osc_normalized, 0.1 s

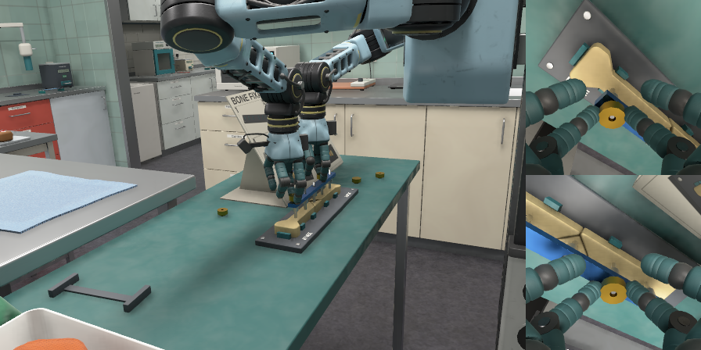R 348 -77 935, 0 0 -100, 56 -83 -1, 37, tips 19 -26 111, 19 26 111, -19 17 130, -19 -17 130. L 347 75 934, 0 1 -100, 67 -74 -1, 36, tips 19 26 110, 19 -26 110, -19 -18 130, -19 16 130. Base. Camera -36 846 1239, 47 -84 -29, -88 -48 -5

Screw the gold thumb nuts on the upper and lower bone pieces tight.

[0.008, -0.021, -0.006, 0.003, 0.005, -0.294, 0.34, 0.000, 0.000, 0.000, 0.000, 0.000, 0.000, 0.000, 0.000, 0.000, 0.000, 0.000, 0.000, 0.004, -0.023, 0.001, 0.001, 0.001, -0.319, 0.36, 0.000, 0.000, 0.000, 0.000, 0.000, 0.000, 0.000, 0.000, 0.000, 0.000, 0.000, 0.000, 0.000, 0.000, 0.000]
